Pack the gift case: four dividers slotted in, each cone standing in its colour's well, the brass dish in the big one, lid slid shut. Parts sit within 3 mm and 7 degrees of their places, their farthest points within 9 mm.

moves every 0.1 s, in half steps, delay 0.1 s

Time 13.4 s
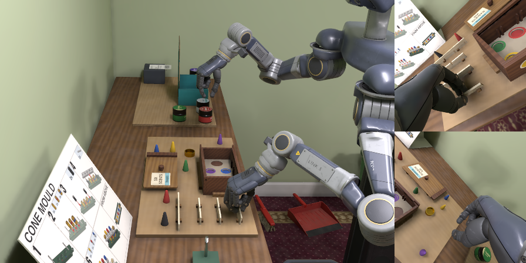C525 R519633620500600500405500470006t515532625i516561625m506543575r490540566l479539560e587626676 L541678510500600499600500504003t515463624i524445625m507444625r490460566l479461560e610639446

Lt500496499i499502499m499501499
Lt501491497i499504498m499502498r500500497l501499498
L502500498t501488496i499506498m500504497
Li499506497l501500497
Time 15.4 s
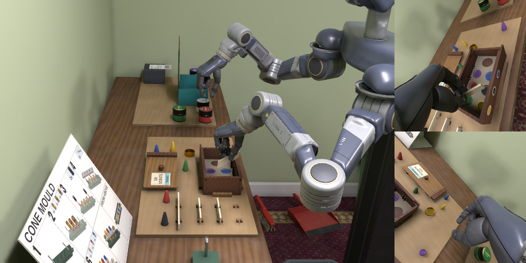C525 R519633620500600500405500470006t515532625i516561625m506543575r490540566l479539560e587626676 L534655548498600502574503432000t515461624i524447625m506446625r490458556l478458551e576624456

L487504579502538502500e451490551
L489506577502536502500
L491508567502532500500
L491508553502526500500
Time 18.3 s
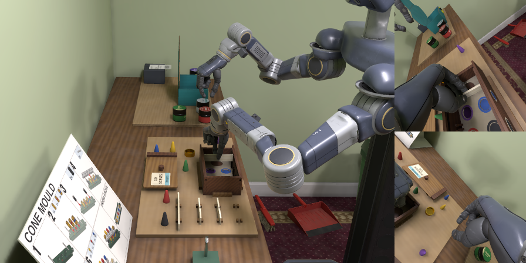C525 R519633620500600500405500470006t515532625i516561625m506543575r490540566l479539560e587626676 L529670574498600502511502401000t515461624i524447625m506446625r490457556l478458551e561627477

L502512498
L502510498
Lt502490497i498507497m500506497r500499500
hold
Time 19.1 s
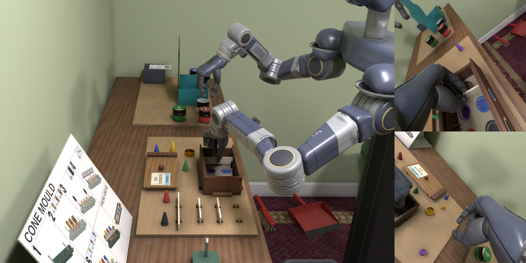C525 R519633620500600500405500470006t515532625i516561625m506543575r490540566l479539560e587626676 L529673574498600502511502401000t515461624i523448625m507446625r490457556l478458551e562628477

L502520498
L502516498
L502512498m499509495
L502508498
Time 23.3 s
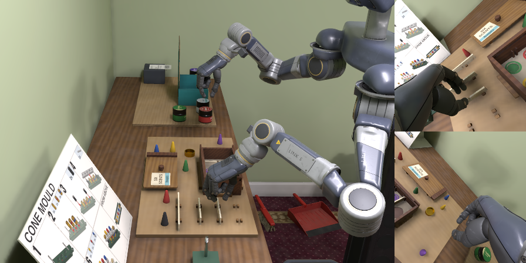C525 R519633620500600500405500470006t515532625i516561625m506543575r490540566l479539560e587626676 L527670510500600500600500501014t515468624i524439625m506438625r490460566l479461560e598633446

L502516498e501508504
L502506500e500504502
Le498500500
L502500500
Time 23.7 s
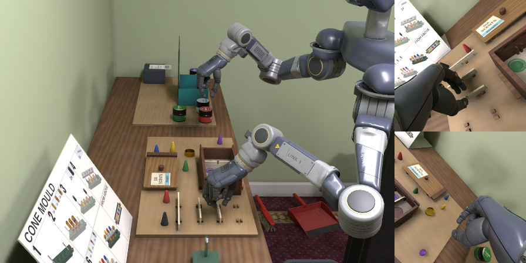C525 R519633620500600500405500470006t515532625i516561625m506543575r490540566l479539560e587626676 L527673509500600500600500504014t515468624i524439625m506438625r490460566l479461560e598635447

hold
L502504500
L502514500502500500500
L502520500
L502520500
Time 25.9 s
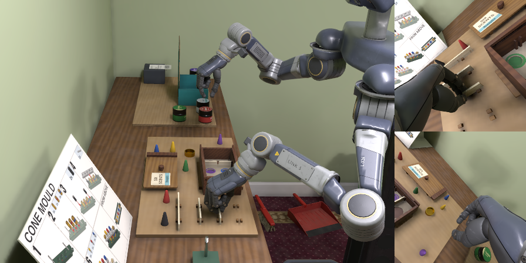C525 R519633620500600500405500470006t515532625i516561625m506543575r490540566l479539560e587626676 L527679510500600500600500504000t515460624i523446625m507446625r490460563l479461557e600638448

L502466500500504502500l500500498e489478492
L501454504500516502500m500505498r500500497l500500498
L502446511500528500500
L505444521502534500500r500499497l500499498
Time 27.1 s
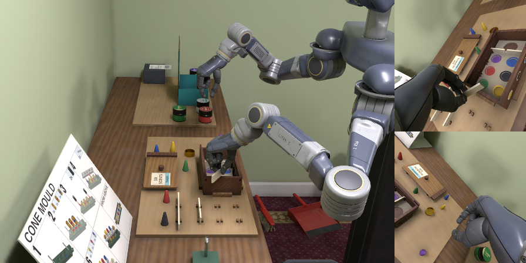C525 R519633620500600500405500470006t515532625i516561625m506543575r490540566l479539560e587626676 L528658531498600502585502447000t515460624i524446625m507446625r490458557l478459552e587623447

L505498564502536502500
L505500564502536502500
L505500564502538502500
L505502564502538500500e460496534
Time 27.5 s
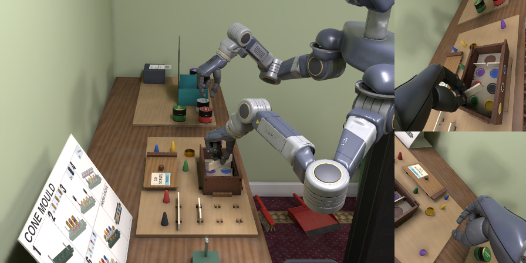C525 R519633620500600500405500470006t515532625i516561625m506543575r490540566l479539560e587626676 L528658545499600503567503426000t515460624i524446625m507446625r490458556l478458551e578623454

L504502561502536500500e459494538
L504504551502530502500e468498535
L503506541502524502500
L504510525500514500500
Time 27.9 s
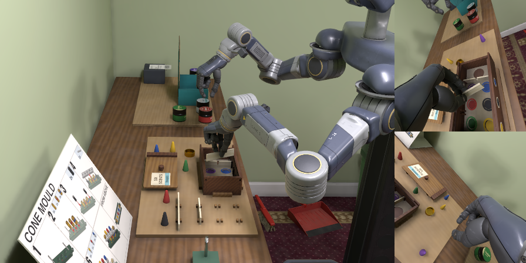C525 R519633620500600500405500470006t515532625i516561625m506543575r490540566l479539560e587626676 L529658558499600504545505411000t515460624i524446625m507446625r490458556l478458551e570622461

L504512511500506500500
L504508503502504500500
hold
hold
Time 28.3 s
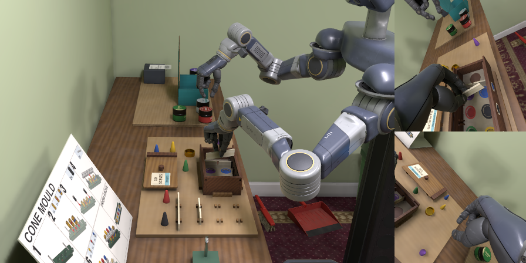C525 R519633620500600500405500470006t515532625i516561625m506543575r490540566l479539560e587626676 L529661562499600505538505408000t515460624i524446625m507446625r490458556l478458551e568624464

hold
hold
L502514498498496502500
L503528496498494502500
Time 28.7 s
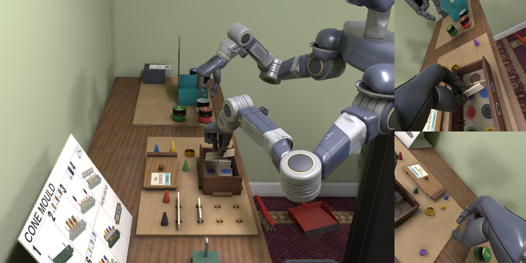C525 R519633620500600500405500470006t515532625i516561625m506543575r490540566l479539560e587626676 L529661562499600505538505408000t515460624i524446625m507446625r490458556l478458551e568624464

L502528498498500502500
L502524498500512502500
L502516498500524500500
L500506498500532500500
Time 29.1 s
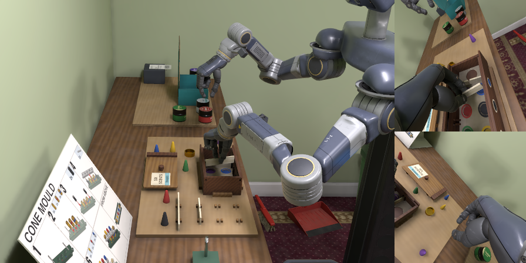C525 R519633620500600500405500470006t515532625i516561625m506543575r490540566l479539560e587626676 L529667561498600504534504406000t515460624i524446625m507446625r490458556l478458551e569627464

L502502500500536500500e488496512
L502502500500534500500
L502506500500522500500t502489496
L502508498
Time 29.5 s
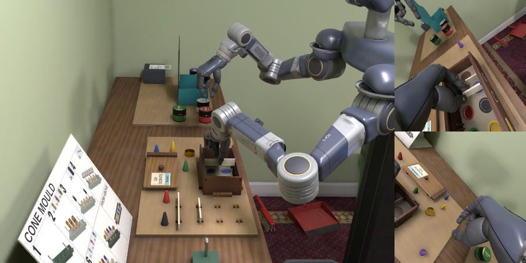C525 R519633620500600500405500470006t515532625i516561625m506543575r490540566l479539560e587626676 L529668561499600504510504401000t515461624i524447625m506446625r490458556l478458551e567626466

L502506498
L500504498
hold
hold
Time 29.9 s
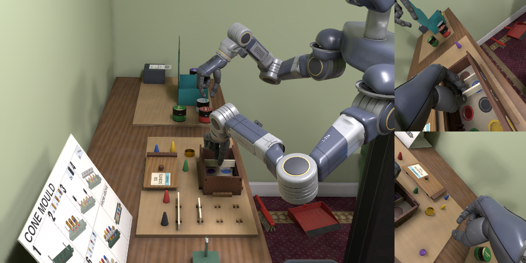C525 R519633620500600500405500470006t515532625i516561625m506543575r490540566l479539560e587626676 L529669562499600504508504400000t515460624i524447625m507446625r490458556l478458551e567627467

L502504498
L502508498500500498500
L502510498
L502510498
L502512498
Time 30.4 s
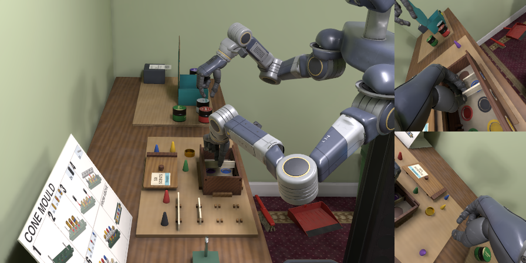C525 R519633620500600500405500470006t515532625i516561625m506543575r490540566l479539560e587626676 L529670562500600504508504400000t515460624i524447625m507446625r490458556l478458551e567628467

L502512498
hold
L502504498
hold
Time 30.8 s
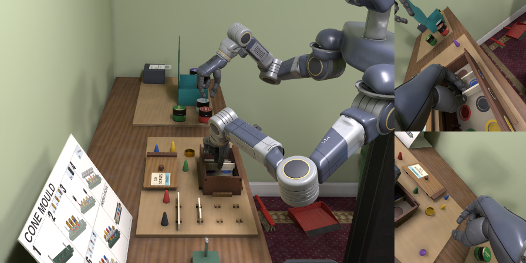C525 R519633620500600500405500470006t515532625i516561625m506543575r490540566l479539560e587626676 L529672562500600504508504400000t515460624i524447625m507446625r490458556l478458551e568629467

hold
L502508498t503487496i498506498m499507497
L502516498t503483494i498508497m499509496
L502520498
L502520498t503483493i498509496
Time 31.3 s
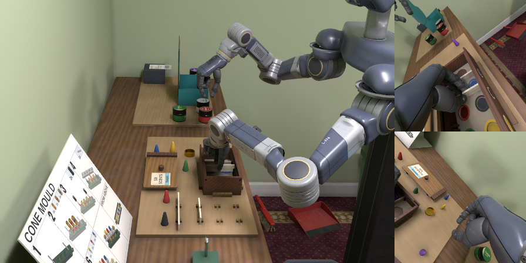C525 R519633620500600500405500470006t515532625i516561625m506543575r490540566l479539560e587626676 L529674561500600504508504400000t515460624i524446625m506446625r490458556l478458551e568630468

L502516498m499509495
L502514498e500500500
hold
hold
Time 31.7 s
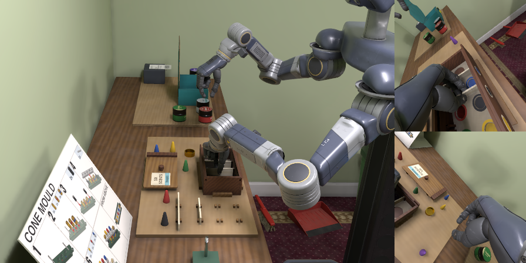C525 R519633620500600500405500470006t515532625i516561625m506543575r490540566l479539560e587626676 L529677562500600505508504400000t515460624i524447625m506446625r490458556l478458551e569631468

hold
Lt502487495i498506498m500507497
Lt501496498i499502499m500502499
Lt500501500i500499500m500499500
Lt500502500i500498500m500498500
Lt500503500i500497500m500497500
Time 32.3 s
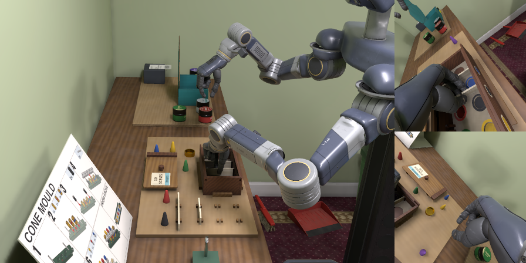C525 R519633620500600500405500470006t515532625i516561625m506543575r490540566l479539560e587626676 L529677562500600504508504400001t515461624i524445625m506445625r490458556l478458551e569631468

Lt500504500i500496500m500496500
Lt500505500i500494500m500495500r500500503l501502502
Lr500501504l501503503
Lr500502507l501502506
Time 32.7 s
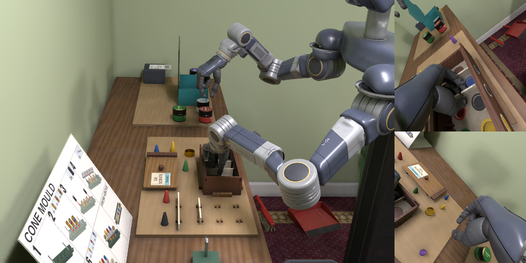C525 R519633620500600500405500470006t515532625i516561625m506543575r490540566l479539560e587626676 L529678561500600504508504400011t514466624i524440625m506440625r490458558l478459552e569631468

Lt501502500r500500504l500501505
L502496498r500500503
L502482498500498500500r500500502l500500502
L500466498500494500500r500500502l500500502
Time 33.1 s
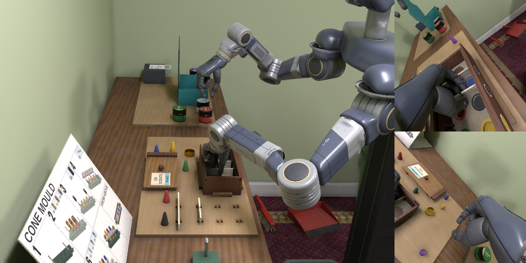C525 R519633620500600500405500470006t515532625i516561625m506543575r490540566l479539560e587626676 L529677561500600504509504400015t515468624i524438625m506439625r490459563l478461557e569631468

L499456494500482500500r500500502
L498454486500472500500r500501501
L494456475500466500500r500501501
L492462464500464500500e513472470
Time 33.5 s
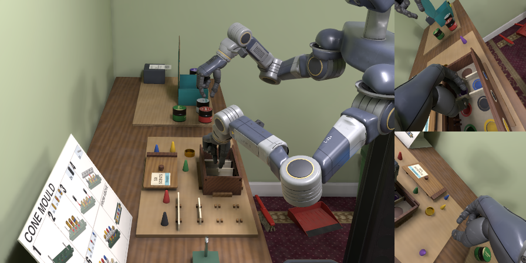C525 R519633620500600500405500470006t515532625i516561625m506543575r490540566l479539560e587626676 L529668559500600504524504403015t515468624i524438625m506439625r490459565l478461559e569628465

L489472456500464500500e520478467
L488480451498464500500
L486486449498462498500
L486490449498462498500
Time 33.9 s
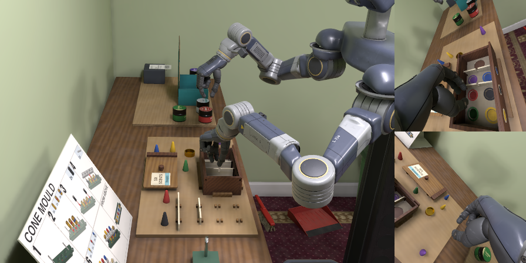C525 R519633620500600500405500470006t515532625i516561625m506543575r490540566l479539560e587626676 L526662550499600503550503413015t515468624i524438625m506439625r490460566l478461559e573623458

L486494449500464500500
L484498449500464500500
L486502449498464500500e521496481
L486502449498464500500e519494485
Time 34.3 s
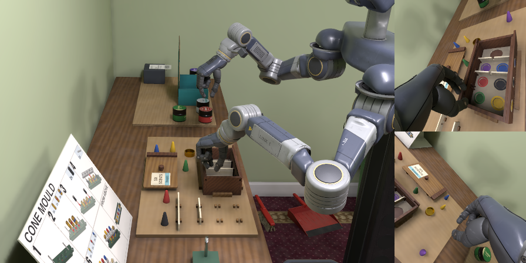C525 R519633620500600500405500470006t515532625i516561625m506543575r490540566l479539560e587626676 L522661538499600503572503431015t515468624i524438625m506439625r490460566l478461559e579623452

L487502447498464500500e521498485
L487504447498464500500e518502489
L486506449498464500500e516504490
L486506449500462500500
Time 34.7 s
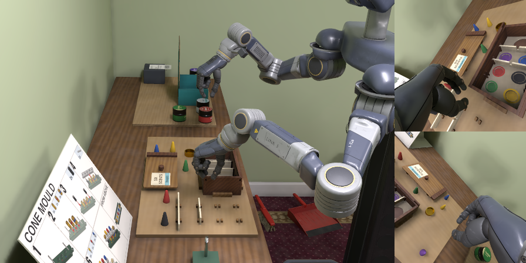C525 R519633620500600500405500470006t515532625i516561625m506543575r490540566l479539560e587626676 L519662527499600501588502453015t515468624i524438625m506439625r490460566l478461559e584623449

L486508449500462500500
L486512451498464500500
L486516453498464498500
L487522455498464498500
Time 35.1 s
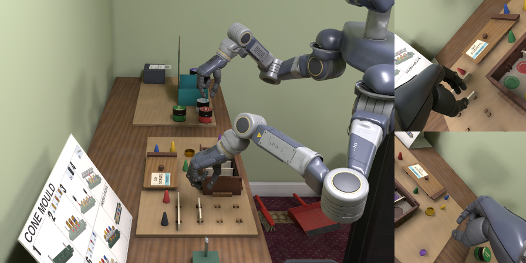C525 R519633620500600500405500470006t515532625i516561625m506543575r490540566l479539560e587626676 L515665516499600501598501479015t515468624i524438625m506439625r490460566l478461559e588625447

L490528464498468500500e504512503
L494530475498472500500e501512504
L498526486500482500500
L501520496500490500500
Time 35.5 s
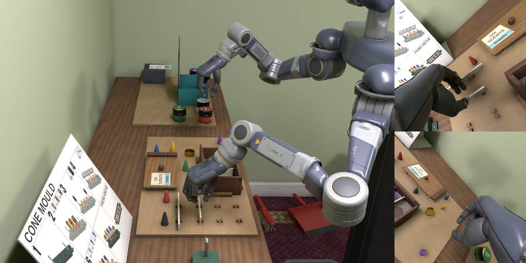C525 R519633620500600500405500470006t515532625i516561625m506543575r490540566l479539560e587626676 L513671509500600501600500502015t515468624i524438625m506439625r490460566l478461559e589628448

L500512500
L502504500
hold
hold
L502508500
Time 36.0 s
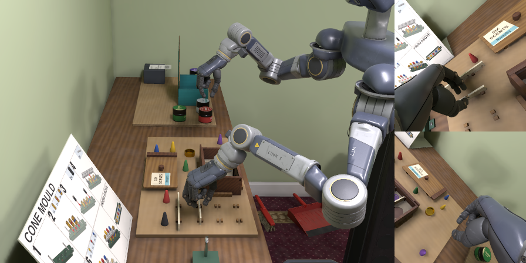C525 R519633620500600500405500470006t515532625i516561625m506543575r490540566l479539560e587626676 L513673509500600500600500505015t515468624i524438625m506439625r490460566l478461559e589630449

L502518500498502502500
L502522500
L502518500500500500500
L502512500
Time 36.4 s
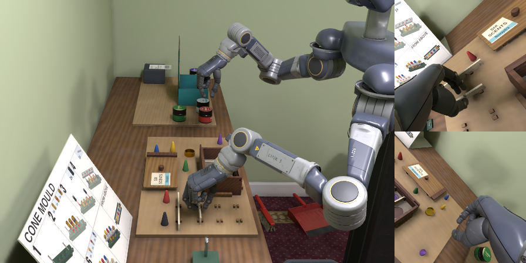C525 R519633620500600500405500470006t515532625i516561625m506543575r490540566l479539560e587626676 L513676509500600499600500504015t515468624i524438625m506439625r490460566l478461559e590632449

L502506500
hold
L502500498
hold
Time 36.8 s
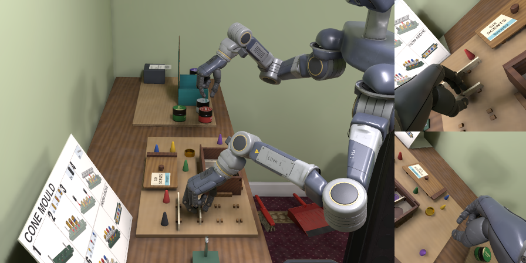C525 R519633620500600500405500470006t515532625i516561625m506543575r490540566l479539560e587626676 L513678509500600500600500504015t515468624i524438625m506439625r490460566l478461559e590633450

hold
Lt500498500i500504500m500504500
Lt500497500
Lt500497501i500505500m500504500
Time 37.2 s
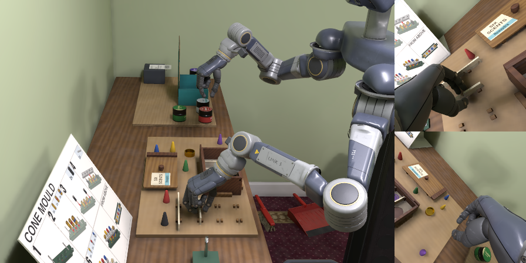C525 R519633620500600500405500470006t515532625i516561625m506543575r490540566l479539560e587626676 L513678509500600500600500504012t515467624i524440625m506440625r490460566l478461559e591633450

Lt500497501i500505500m500505500
Lt500497500i500505500
Lt500495500i500505500m500505500
Lt500495500i500505500m500504500
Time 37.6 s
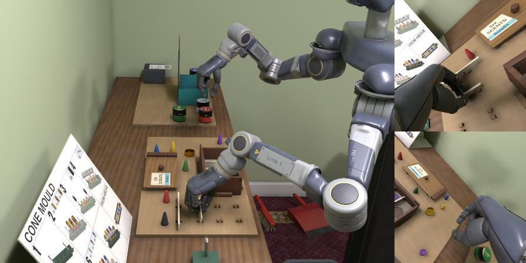C525 R519633620500600500405500470006t515532625i516561625m506543575r490540566l479539560e587626676 L513678509500600500600500504003t515464624i524446626m506446625r490460566l478461559e591633450

Lt500499499i499501499m500500499
L502500500t500494497i499503498m500502498r500500499l501500499
Lt501490496i498504498m500504498r500500497l501500497
L502496500t501489496i499505498m500505498
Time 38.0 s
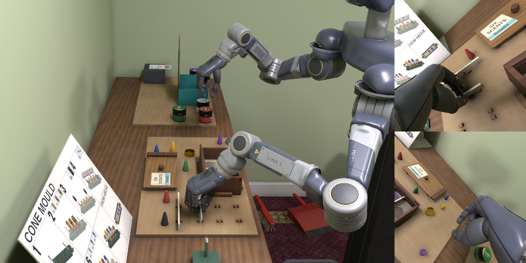C525 R519633620500600500405500470006t515532625i516561625m506543575r490540566l479539560e587626676 L513678509500600500600500504001t515462624i524447625m506447625r490460565l479461559e590633450

L502482500500502500500r500500497
L502466502500506500500i499506498r500500497l501499498e491478492
L505456505500516502500l501499498e496470487
L507452509502528502500r500500497l501499498e503468484
